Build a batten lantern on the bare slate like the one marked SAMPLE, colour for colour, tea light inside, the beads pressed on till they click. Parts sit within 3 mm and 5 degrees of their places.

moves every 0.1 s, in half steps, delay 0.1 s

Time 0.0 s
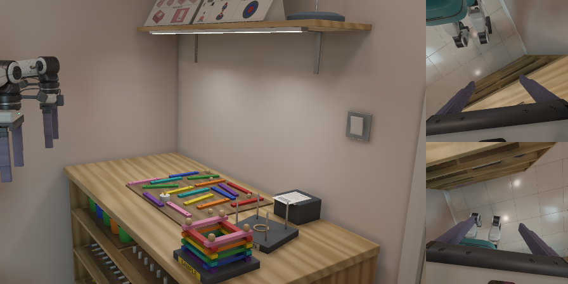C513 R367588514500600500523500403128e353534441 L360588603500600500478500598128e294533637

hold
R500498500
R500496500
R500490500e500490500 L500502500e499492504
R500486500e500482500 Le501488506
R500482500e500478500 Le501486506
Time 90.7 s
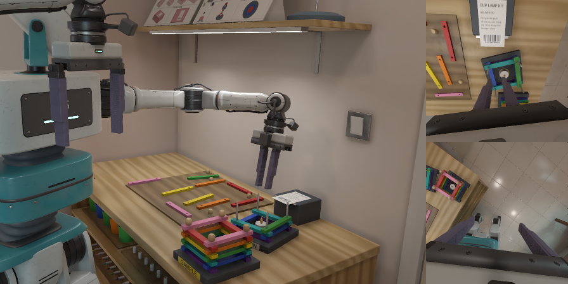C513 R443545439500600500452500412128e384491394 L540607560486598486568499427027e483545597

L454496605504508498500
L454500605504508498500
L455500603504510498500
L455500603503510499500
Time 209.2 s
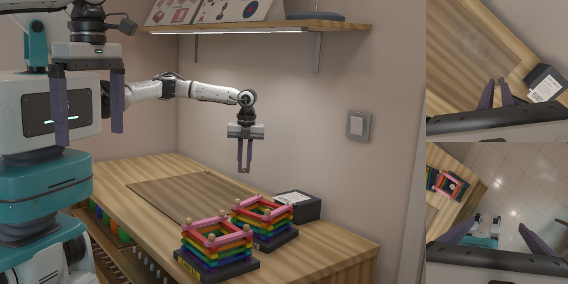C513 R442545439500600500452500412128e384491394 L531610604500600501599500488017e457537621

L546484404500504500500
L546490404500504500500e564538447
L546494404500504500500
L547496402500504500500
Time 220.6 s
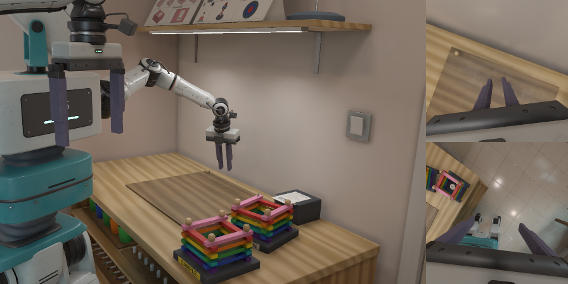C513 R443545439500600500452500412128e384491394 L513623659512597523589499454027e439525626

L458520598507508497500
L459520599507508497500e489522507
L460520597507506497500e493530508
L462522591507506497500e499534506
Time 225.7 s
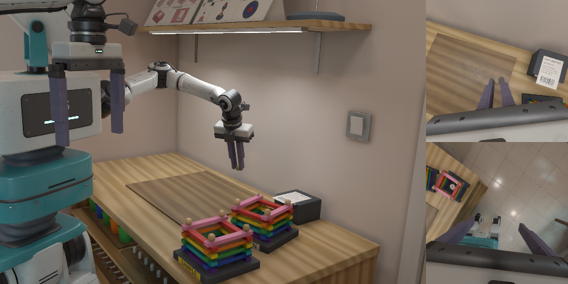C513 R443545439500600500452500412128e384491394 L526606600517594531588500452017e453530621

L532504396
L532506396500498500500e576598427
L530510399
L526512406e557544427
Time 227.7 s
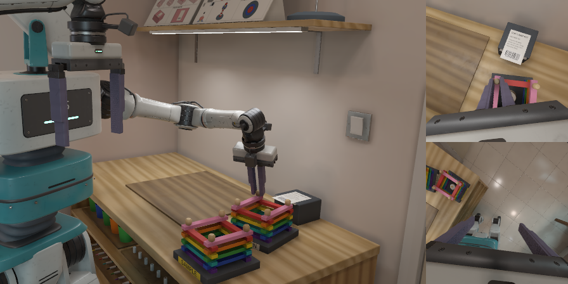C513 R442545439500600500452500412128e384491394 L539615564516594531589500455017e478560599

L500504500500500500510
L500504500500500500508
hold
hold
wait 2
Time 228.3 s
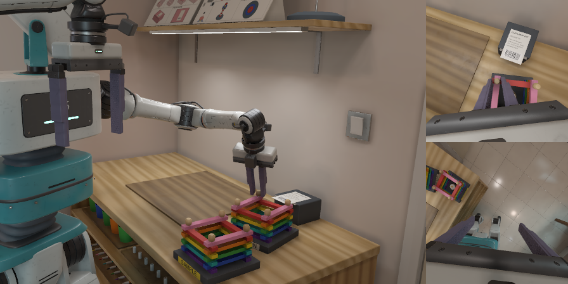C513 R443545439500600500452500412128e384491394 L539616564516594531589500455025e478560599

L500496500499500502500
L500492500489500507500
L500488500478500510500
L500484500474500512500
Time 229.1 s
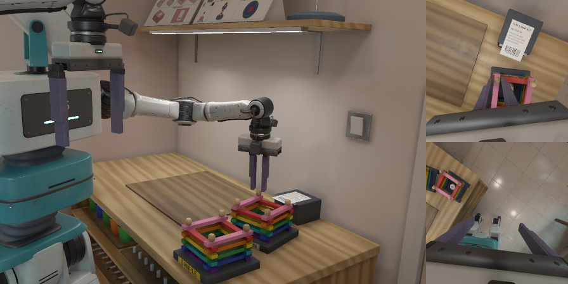C513 R443545439500600500452500412128e384491394 L539612565501600503589500455025e476557603

L501500498
hold
L500500500501500498475
hold
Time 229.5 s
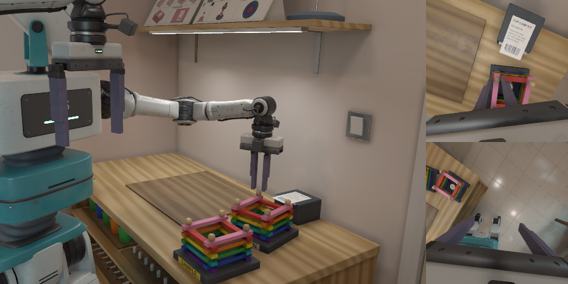C513 R443545439500600500452500412128e384491394 L539612564500600500589500455025e476557603

hold
hold
hold
L498506499
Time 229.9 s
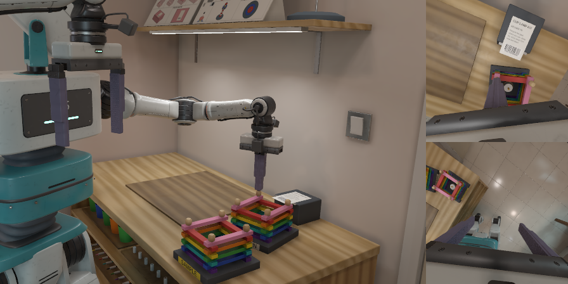C513 R443545439500600500452500412128e384491394 L539612564500600500589500455000e476557603

L498512499
L500518500
L500522500
L500526500
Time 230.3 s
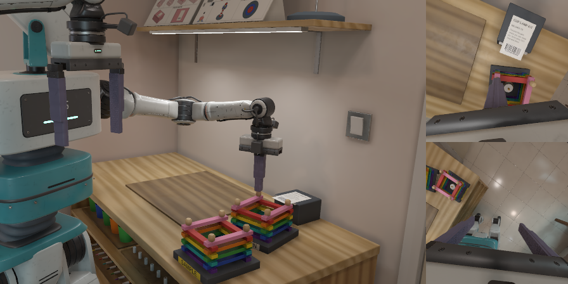C513 R442544439500600500452500412128e384491394 L539613564501600500589499455000e476557603

L500530500501500503500
hold
L500528500
L500518500
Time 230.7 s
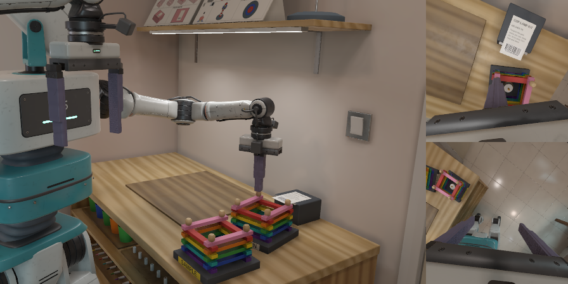C513 R442545439500600500452500412128e384491394 L539613564501600500590499455000e476557603

L500506500
L500500500
L500496500500500500525
L500494500
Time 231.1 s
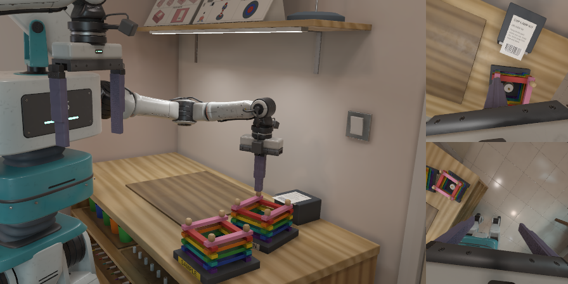C513 R443545439500600500452500412128e384491394 L539613564500600501589500455000e476557603

hold
hold
hold
hold
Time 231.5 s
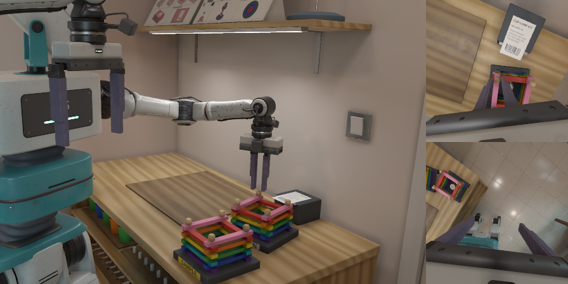C513 R443545439500600500452500412128e384491394 L539612564500600501589500455025e476557603

L500502500
L500510500
L500518500
L500520500
L500516500
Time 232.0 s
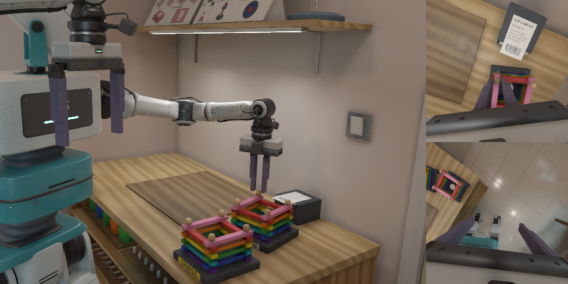C513 R443545439500600500452500412128e384491394 L539614564500600501589500455025e476557603

L500510500
hold
L500502500
L500502500500500500475
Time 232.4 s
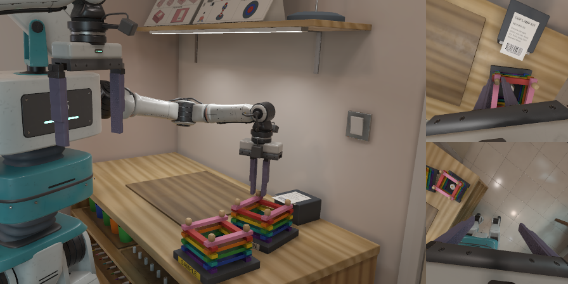C513 R443545439500600500452500412128e384491394 L539616564500600501589500455025e475558603

hold
hold
hold
hold
hold
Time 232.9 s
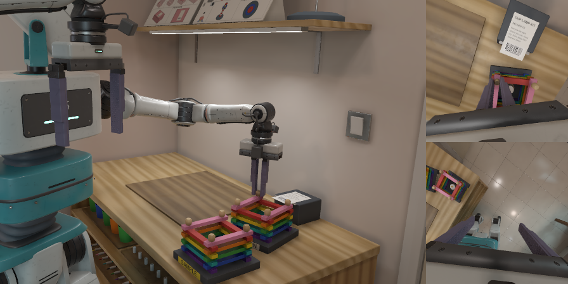C513 R443545439500600500452500412128e384491394 L539617564500600501589500455017e475558603

hold
hold
L500498500
L500496500
hold
hold
L499496502500500500510
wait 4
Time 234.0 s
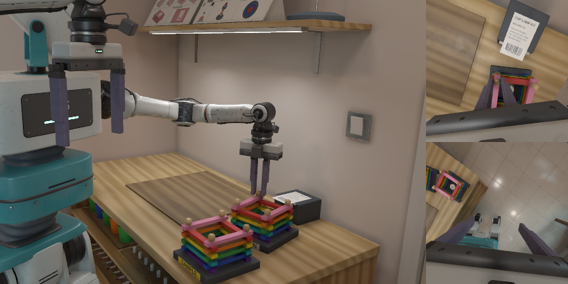C513 R443545439500600500452500412128e384491394 L539616565500600501589500455027e475558603

hold
L501492498
L498476499
L490452508
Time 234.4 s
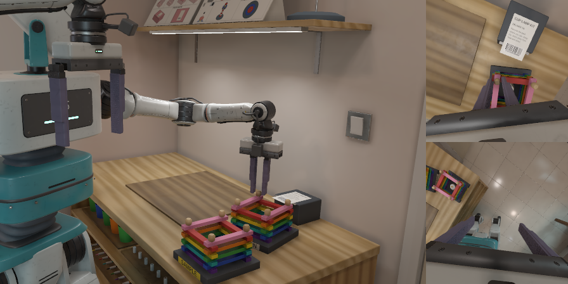C513 R443545439500600500452500412128e384491394 L539615565500600501589500455027e476558603

L480426518
L467418532500500500540
L454426545500500500540
L452446546499500502540
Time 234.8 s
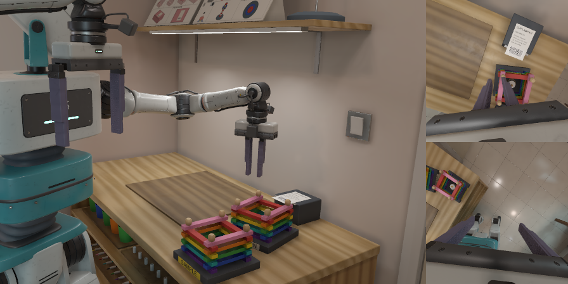C513 R443545439500600500452500412128e384491394 L532598571501600501589500455027e471550610

L463468534499500502540
L478484522499500502540
L489494510501500503540
L495498504502500501540
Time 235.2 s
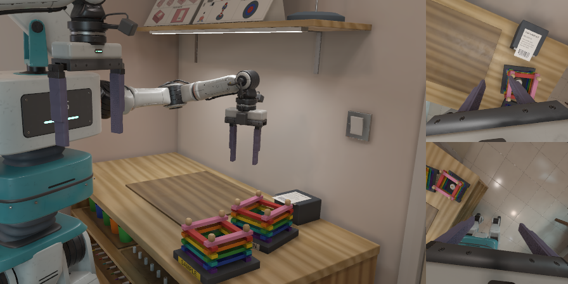C513 R443545439500600500452500412128e384491394 L527593576500600500590500455067e465545615

L500500500500500500540
L500500500500500500540
hold
hold
hold
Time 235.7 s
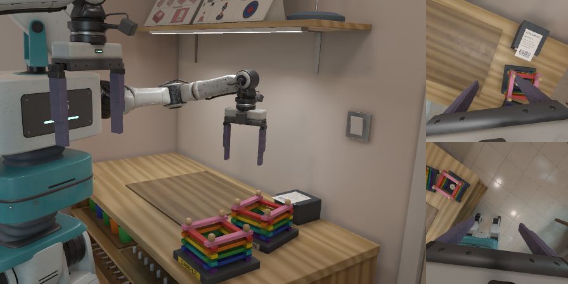C513 R443545439500600500452500412128e384491394 L526593577500600501589500455107e465544615

hold
hold
hold
hold
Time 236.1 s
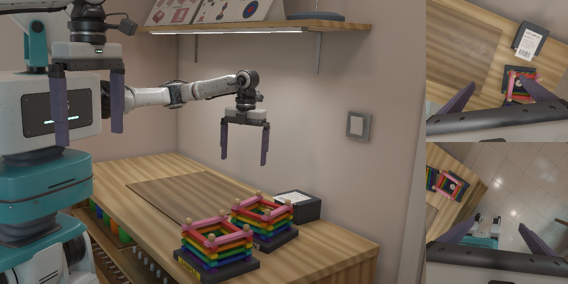C513 R443545439500600500452500412128e384491394 L526593577500600501589500455128e465544615

hold
hold
hold
hold
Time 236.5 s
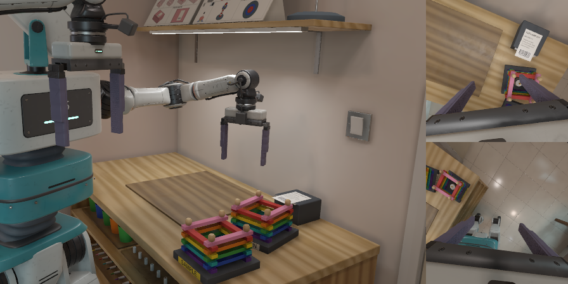C513 R443545439500600500452500412128e384491394 L526593577500600501589500455128e465544615

hold
hold
hold
hold
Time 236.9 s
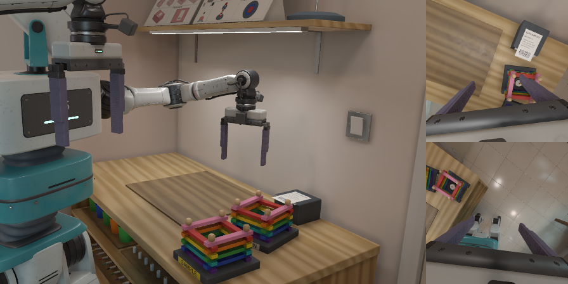C513 R443545439500600500452500412128e384491394 L526593576500600501589500455128e465544615

done
